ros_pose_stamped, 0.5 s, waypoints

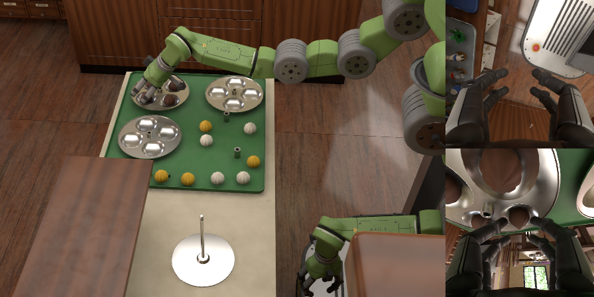R 792 -246 862, 56 -12 -82, 21 98 0, 37, tips 18 -27 146, 18 26 147, -18 25 147, -18 -25 147. L 213 187 560, 0 0 -100, -94 -34 0, 39, tips 18 27 147, 18 -27 147, -18 -27 147, -18 27 147. Base. Camera 397 997 1889, 8 -70 -71, -99 -12 1
right_pose: {position: {x: 0.7917, y: -0.2462, z: 0.8618}, orientation: {x: 0.099, y: 0.949, z: -0.033, w: 0.298}}
right_gripper: {position: 0.0371}
right_thumb: {thumb_x: 0.0182, thumb_y: -0.0275, thumb_z: 0.1465}
right_index: {index_x: 0.0184, index_y: 0.0256, index_z: 0.1467}
right_middle: {middle_x: -0.0184, middle_y: 0.0249, middle_z: 0.1469}
right_ring: {ring_x: -0.0184, ring_y: -0.0250, ring_z: 0.1468}
left_pose: {position: {x: 0.2130, y: 0.1873, z: 0.5599}, orientation: {x: 0.818, y: -0.575, z: 0.000, w: 0.001}}
left_gripper: {position: 0.0388}
left_thumb: {thumb_x: 0.0184, thumb_y: 0.0275, thumb_z: 0.1468}
left_index: {index_x: 0.0184, index_y: -0.0273, index_z: 0.1466}
left_middle: {middle_x: -0.0184, middle_y: -0.0273, middle_z: 0.1466}
left_ring: {ring_x: -0.0184, ring_y: 0.0274, ring_z: 0.1466}
base: {forward: 0.0000, left: 0.0000, turn_left: 0.000}

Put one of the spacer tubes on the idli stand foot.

right_pose: {position: {x: 0.7694, y: -0.2287, z: 0.9118}, orientation: {x: 0.100, y: 0.949, z: -0.028, w: 0.299}}
right_gripper: {position: 0.0341}
right_thumb: {thumb_x: 0.0182, thumb_y: -0.0264, thumb_z: 0.1465}
right_index: {index_x: 0.0184, index_y: 0.0233, index_z: 0.1467}
right_middle: {middle_x: -0.0184, middle_y: 0.0233, middle_z: 0.1470}
right_ring: {ring_x: -0.0184, ring_y: -0.0234, ring_z: 0.1469}
left_pose: {position: {x: 0.2121, y: 0.1874, z: 0.5603}, orientation: {x: 0.818, y: -0.575, z: 0.000, w: 0.001}}
left_gripper: {position: 0.0392}
left_thumb: {thumb_x: 0.0184, thumb_y: 0.0277, thumb_z: 0.1468}
left_index: {index_x: 0.0184, index_y: -0.0279, index_z: 0.1468}
left_middle: {middle_x: -0.0184, middle_y: -0.0279, middle_z: 0.1468}
left_ring: {ring_x: -0.0184, ring_y: 0.0277, ring_z: 0.1468}
base: {forward: -0.0001, left: -0.0001, turn_left: 0.000}
